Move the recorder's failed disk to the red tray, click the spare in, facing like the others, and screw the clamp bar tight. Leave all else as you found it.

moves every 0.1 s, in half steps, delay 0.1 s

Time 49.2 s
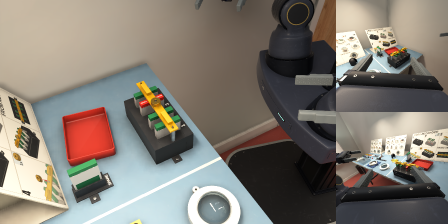C547 R529621459464515408408513538110e612566519 L561622370403513522523511597110e628563416

hold
R514492501
R535482507
R561468514
R581458518
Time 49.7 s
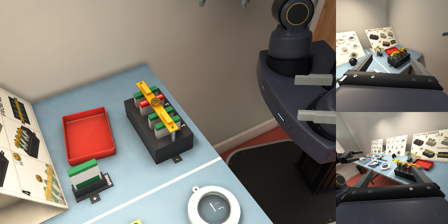C547 R533619460464515408408513538110e618567518 L561622370403514522523511597110e628564416

R591454519
R593454519
R579460516
R559470512
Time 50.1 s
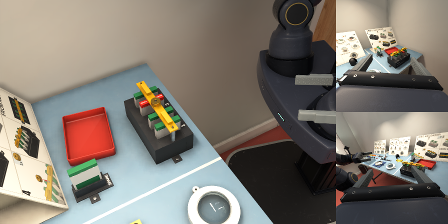C547 R552610464464515408409513538110e645579510 L561622370403513522523511597110e628563416

R533482507
R514490503
hold
hold
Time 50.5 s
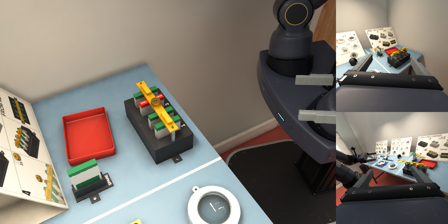C547 R558606465464515408408513538110e655586505 L561622370403513522523511597110e628564416

hold
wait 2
L500500500498502500500
L500500504494508499500
L497502508488518497500
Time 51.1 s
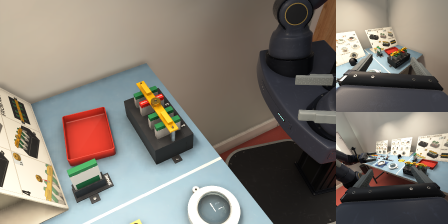C547 R558606465464515408408513538110e655586505 L561622370403514522524512596110e628563416

L497504512480528496500
L496504516472538497500e521494452
L498506518466546501500e524494440
L498510518462554502500e519494430
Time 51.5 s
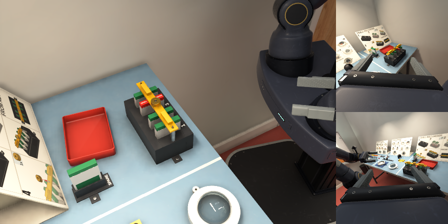C547 R558606465464515408408513538110e655586505 L561623373410520538542524588110e631562409

L498512518457564506500e514496419
L498514516451572511500e507498410
L497518510448578517500e497502405
L494522503446586523500e484506398
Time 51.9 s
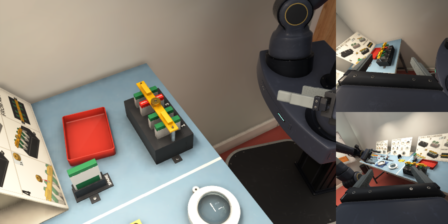C547 R558606465464515408408513538110e655586505 L560625376432533566572548550110e634562392

L484526496447592529500e470512397
R500500500 L475526492448596535500e453516401
L461526488450600539500
L445526487452602543500
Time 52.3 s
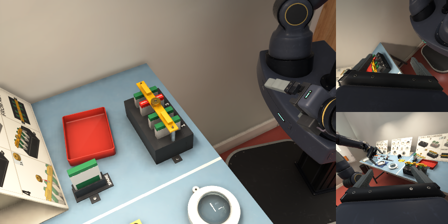C547 R558606465464515408408513538110e655586505 L556631375479556580563571467110e625565366

L429526487455602546500
L414524494461602546500e401528448
L401520502463602547500e390528469
L388516515465600547500e385530487
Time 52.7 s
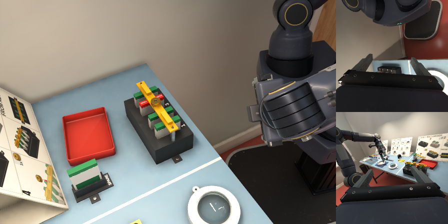C547 R558606465464515408408513538110e655586505 L543636373509575565505565424110e610570355

L383510527469594545500e390532499
L382506539474590542500e392534516
L387504549476582538500
L392502560479576534500
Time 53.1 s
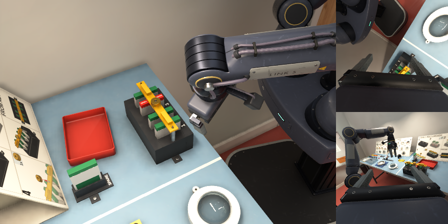C547 R558606465464515408408513538110e655586505 L519638378518592535434538435110e586576354

L405500563479568528500
L417498564482560524500
L429498563484552523500
L442498559486544519500e451522545
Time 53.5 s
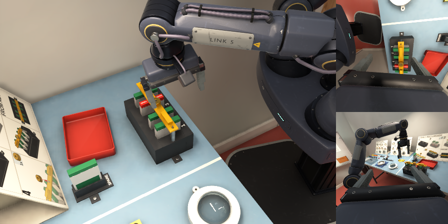C547 R558606465464515408408513538110e655586505 L495639393509599511403512479110e564584367

L455498550488536515500e462520538
L466498541491528511500e471516533
L477498530493520507500
L486498519495512506500
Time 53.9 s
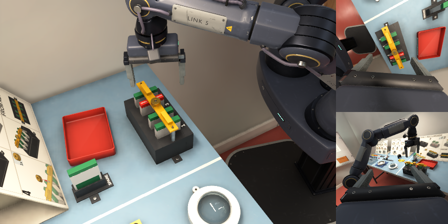C547 R558606465464515408408513538110e655586505 L486639403502600502400502503110e557588375

L495498508
hold
hold
hold
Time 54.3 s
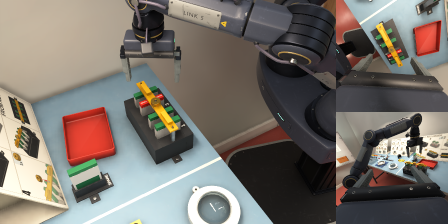C547 R558606465464515408408513538110e655586505 L484638404500600500400500507110e557588376

hold
hold
L504498500
hold
L504498500
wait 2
L502510500500500500460
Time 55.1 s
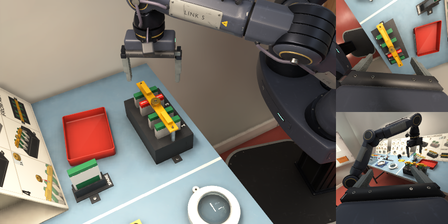C547 R558606465464515408408513538110e655586505 L485638404500600500400500507110e557588376

L502522500500500500460
L502530498500500500460
L504530498
L504528498500500500460
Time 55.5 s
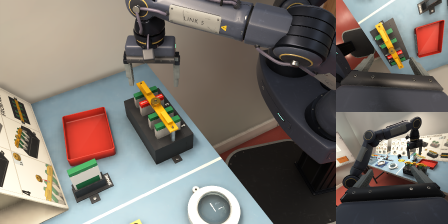C547 R558606465464515408408513538110e655586505 L485643404500600500400500507095e557588375

L502526500500502500460
L502528500500500500467
L502528500
L504528498
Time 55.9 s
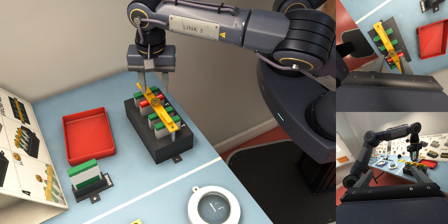C547 R558606465464515408408513538110e655586505 L485650404500600500400500507040e557589373

L504528500
L502530500
L502530500
L502528498
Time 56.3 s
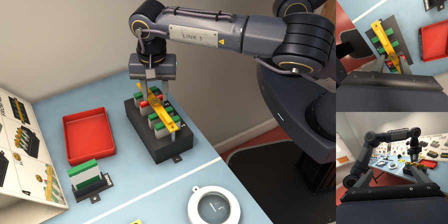C547 R558606465464515408408513538110e655586505 L485656404500600500400500507040e556590372

L502524498
L502514500
L502504500
hold
